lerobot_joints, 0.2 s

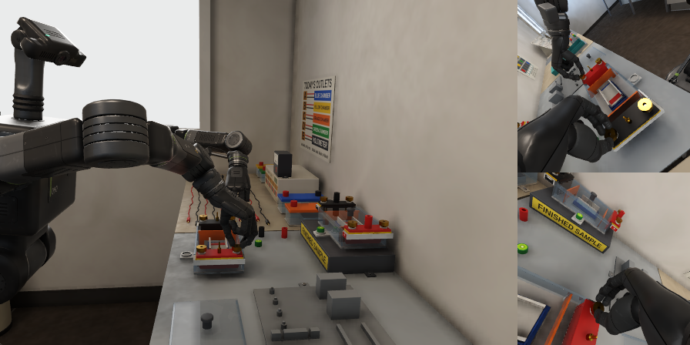R joints 115 32 -114 108 62 -70 93, 534 -115 94, -1 1 -100, 99 -16 -1, 11, tips 15 35 124, 23 60 126, 6 61 125, -10 40 66, -22 39 59. L joints 95 37 -89 75 121 -72 -64, 538 133 94, 1 1 -100, 13 99 1, 10, tips 14 -33 124, 24 -61 126, 6 -57 124, -10 -40 66, -22 -40 59. Torso joints 220. Base. Camera 452 -1005 442, 14 97 -19, 99 -14 3
{"right_j1.pos": 114.9, "right_j2.pos": 32.1, "right_j3.pos": -114.1, "right_j4.pos": 108.2, "right_j5.pos": 62.4, "right_j6.pos": -69.7, "right_j7.pos": 93.2, "right_grip.pos": 11, "right_thumb_x.pos": 14.9, "right_thumb_y.pos": 34.6, "right_thumb_z.pos": 123.7, "right_index_x.pos": 23.2, "right_index_y.pos": 59.9, "right_index_z.pos": 125.5, "right_middle_x.pos": 6.4, "right_middle_y.pos": 60.5, "right_middle_z.pos": 125.4, "right_ring_x.pos": -9.8, "right_ring_y.pos": 40.1, "right_ring_z.pos": 65.8, "right_little_x.pos": -21.5, "right_little_y.pos": 39.0, "right_little_z.pos": 59.2, "left_j1.pos": 95.4, "left_j2.pos": 37.1, "left_j3.pos": -89.2, "left_j4.pos": 75.4, "left_j5.pos": 121.4, "left_j6.pos": -72.1, "left_j7.pos": -64.4, "left_grip.pos": 11, "left_thumb_x.pos": 14.4, "left_thumb_y.pos": -33.3, "left_thumb_z.pos": 124.2, "left_index_x.pos": 23.5, "left_index_y.pos": -60.7, "left_index_z.pos": 125.8, "left_middle_x.pos": 6.3, "left_middle_y.pos": -56.5, "left_middle_z.pos": 123.9, "left_ring_x.pos": -9.6, "left_ring_y.pos": -40.2, "left_ring_z.pos": 66.0, "left_little_x.pos": -21.6, "left_little_y.pos": -39.6, "left_little_z.pos": 59.0, "t1.pos": 220.2, "forward.pos": 0.0, "left.pos": 0.0, "turn_left.pos": 0.0}

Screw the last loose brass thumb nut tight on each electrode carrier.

{"right_j1.pos": 113.1, "right_j2.pos": 21.9, "right_j3.pos": -112.7, "right_j4.pos": 100.5, "right_j5.pos": 69.4, "right_j6.pos": -88.6, "right_j7.pos": 119.8, "right_grip.pos": 15, "right_thumb_x.pos": 19.9, "right_thumb_y.pos": 31.0, "right_thumb_z.pos": 124.9, "right_index_x.pos": 23.5, "right_index_y.pos": 60.1, "right_index_z.pos": 125.5, "right_middle_x.pos": 6.4, "right_middle_y.pos": 59.8, "right_middle_z.pos": 125.3, "right_ring_x.pos": -9.9, "right_ring_y.pos": 40.5, "right_ring_z.pos": 66.5, "right_little_x.pos": -21.4, "right_little_y.pos": 39.2, "right_little_z.pos": 59.1, "left_j1.pos": 94.6, "left_j2.pos": 24.8, "left_j3.pos": -87.9, "left_j4.pos": 56.4, "left_j5.pos": 124.5, "left_j6.pos": -95.0, "left_j7.pos": -96.0, "left_grip.pos": 19, "left_thumb_x.pos": 15.2, "left_thumb_y.pos": -33.4, "left_thumb_z.pos": 124.2, "left_index_x.pos": 23.1, "left_index_y.pos": -59.5, "left_index_z.pos": 125.5, "left_middle_x.pos": 6.3, "left_middle_y.pos": -73.0, "left_middle_z.pos": 129.9, "left_ring_x.pos": -9.6, "left_ring_y.pos": -40.2, "left_ring_z.pos": 66.1, "left_little_x.pos": -21.3, "left_little_y.pos": -39.7, "left_little_z.pos": 58.6, "t1.pos": 219.2, "forward.pos": 0.0, "left.pos": 0.0, "turn_left.pos": 0.0}
